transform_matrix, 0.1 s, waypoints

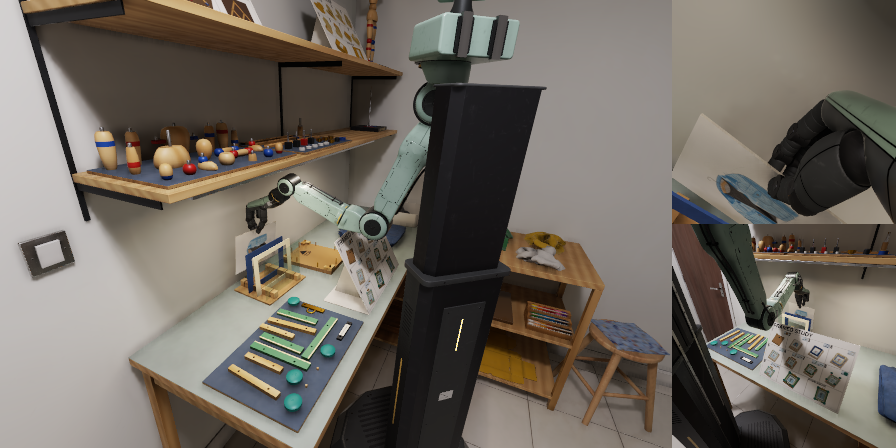R 466 509 242, 13 12 -98, 70 69 18, 0, tips 20 46 148, 30 64 149, 8 62 150, -13 49 71. Base. Camera -735 521 741, 89 -26 -38, -27 -96 3
matrix: -0.704 0.699 0.126 0.466 0.711 0.693 0.125 0.509 0.000 0.177 -0.984 0.242; gripper: 0.000; thumb: 0.020 0.046 0.148; index: 0.030 0.064 0.149; middle: 0.008 0.062 0.150; ring: -0.013 0.049 0.071
base: 0.000 0.000 0.000

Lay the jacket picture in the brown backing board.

matrix: -0.704 0.658 0.267 0.450 0.710 0.650 0.270 0.492 0.004 0.379 -0.925 0.286; thumb: 0.021 0.059 0.144; index: 0.029 0.059 0.148; middle: 0.007 0.055 0.147; ring: -0.013 0.050 0.070
